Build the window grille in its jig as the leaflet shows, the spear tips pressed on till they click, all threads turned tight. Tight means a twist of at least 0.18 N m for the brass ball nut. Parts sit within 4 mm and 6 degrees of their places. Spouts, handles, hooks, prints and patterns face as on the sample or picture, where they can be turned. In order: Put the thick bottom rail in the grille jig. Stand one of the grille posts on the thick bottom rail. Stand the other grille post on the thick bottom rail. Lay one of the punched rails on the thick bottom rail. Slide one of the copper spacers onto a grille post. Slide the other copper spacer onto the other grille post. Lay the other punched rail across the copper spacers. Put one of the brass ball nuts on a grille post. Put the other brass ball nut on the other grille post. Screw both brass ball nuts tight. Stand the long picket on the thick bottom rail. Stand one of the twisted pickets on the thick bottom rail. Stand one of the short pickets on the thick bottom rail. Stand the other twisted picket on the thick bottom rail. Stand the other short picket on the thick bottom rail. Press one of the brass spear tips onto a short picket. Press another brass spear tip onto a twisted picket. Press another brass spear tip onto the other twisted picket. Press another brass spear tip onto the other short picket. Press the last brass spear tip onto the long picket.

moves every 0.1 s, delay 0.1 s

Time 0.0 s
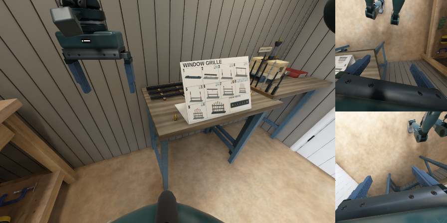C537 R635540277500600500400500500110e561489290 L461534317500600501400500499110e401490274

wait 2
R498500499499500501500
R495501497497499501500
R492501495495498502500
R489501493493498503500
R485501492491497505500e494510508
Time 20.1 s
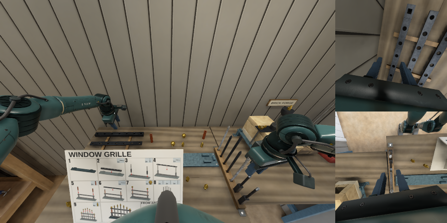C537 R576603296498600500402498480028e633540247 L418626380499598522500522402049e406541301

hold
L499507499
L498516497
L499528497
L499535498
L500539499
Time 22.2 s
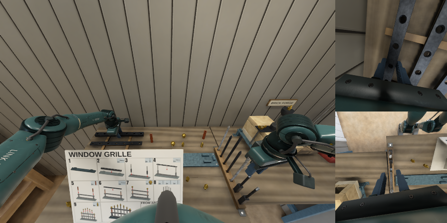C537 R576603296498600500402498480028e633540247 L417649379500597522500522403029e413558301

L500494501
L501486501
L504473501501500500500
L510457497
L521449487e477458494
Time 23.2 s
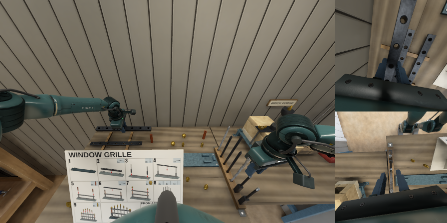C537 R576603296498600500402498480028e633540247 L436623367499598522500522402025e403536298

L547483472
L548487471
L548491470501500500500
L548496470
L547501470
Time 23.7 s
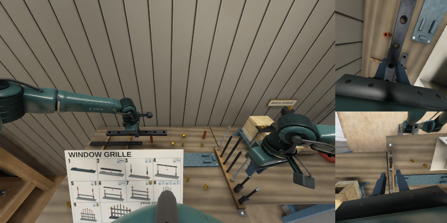C537 R576603296498600500402498480028e633540247 L460618353499597523501523403025e407530300

L547506470
L545512471
L543516472
L537521475
L530523479e529515508
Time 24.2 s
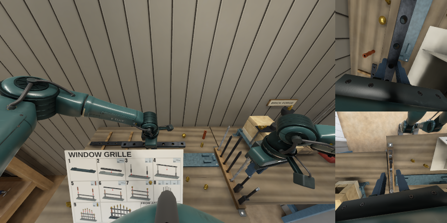C537 R576603296498600500402498480028e633540247 L484625338499597523501523403025e421532306

Re500498501 L519520487e522513505
L509514493e513510503
L503505498e505503501
hold
hold
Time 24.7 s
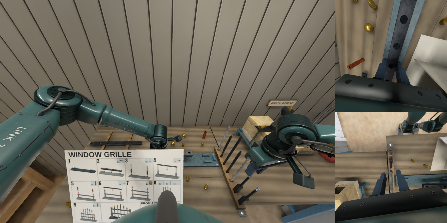C537 R576603296498600500402498480028e633540247 L491634333500597522500522403025e430539308

hold
hold
L506497500499500501500
L515498500497500501500
L529499500495500500500
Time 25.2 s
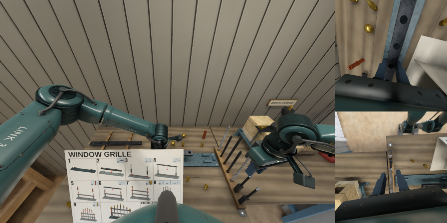C537 R576602296498600500402498480028e633540247 L493634333499598521500521402025e431539308

L538500501493500500500
L544501500492501500500
L545501500492501499500
L543501500492500499500
L537503501493500500500
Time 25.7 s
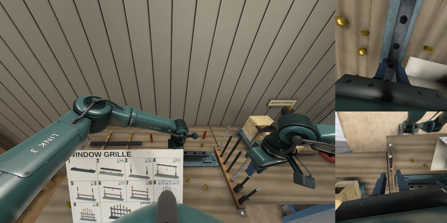C537 R576603296498600500402498480028e633540247 L513637334498600507500507400025e448546309

L524510500495500500500
L511516500
L501515500
L499509501
L500506500
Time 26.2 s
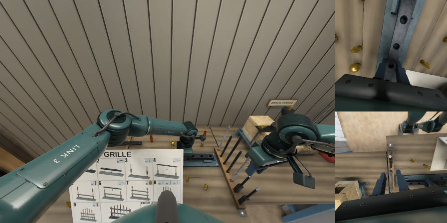C537 R576603296498600500402498480028e633540247 L522644334498600501500501400025e461556305

L500507499
L500508499
L500507499
L498505499
hold
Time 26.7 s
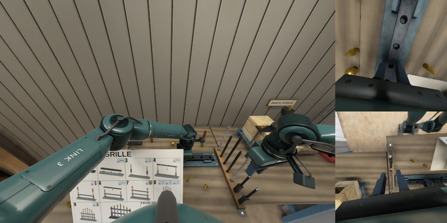C537 R576603296498600500402498480028e633540247 L522648334499600501500501400025e462559304

hold
hold
L498504499500501501512
L498503499
L499501500500500501500
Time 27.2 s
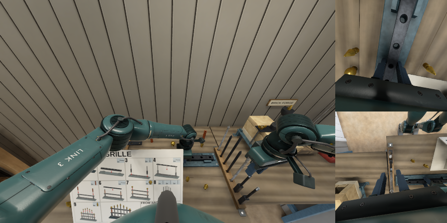C537 R576603296498600500402498480028e633540247 L522649334499600501499501400034e462559304

hold
hold
hold
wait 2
R500506500501500499500 L500493500
R500513499502500499500 L499484500500500500512
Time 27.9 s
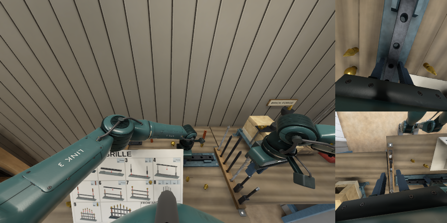C537 R576603296498600501402499480028e633540247 L522649334498600501500501400037e463560304

R500521498502500500500 L494474501
R500525499502500500500 L486467501
R500522500 L473465502
R500515500501500500472 L460467504499500501500e459468508
R500507500 L452471505499500502500
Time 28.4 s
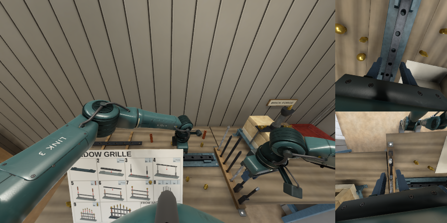C537 R576613296499600503402500480028e633542248 L514634335498600501500501400049e453549308

R500502500500500500500 L449474505
L447479504499500502500
L446481505
L445484505
L445486506500500501500
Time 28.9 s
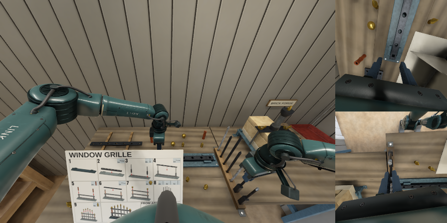C537 R576615295499600503402500480007e633542248 L486622338496600501500501400049e429538308

L444489506
L444492506
L444495505499500500500e461495481
L444497505499500499500e463495479
L444500506
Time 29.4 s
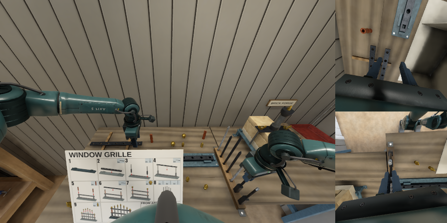C537 R576615295499600503402500480007e633542248 L457617340496600500500500400049e406533300

L445502506500500498500
L445507505
L446512505500499499500
L451516505500499499500
L458519504500500499500
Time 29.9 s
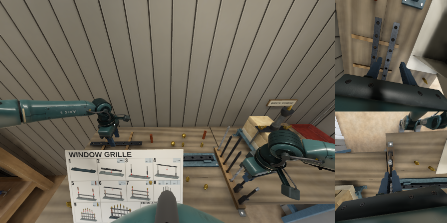C537 R576615295499600503402500480007e633542248 L428621343498600500500500400049e390535289

L472518503
L485515502
L495509501
hold
hold
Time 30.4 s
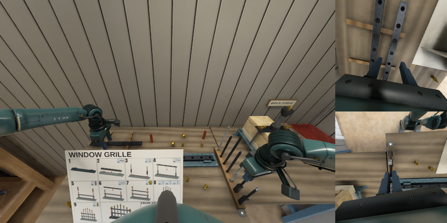C537 R576615295499600503402500480007e633542248 L417628344499600500500500400049e386539285

hold
R500492500
R500483500
R499469500
R497458501
R490451507
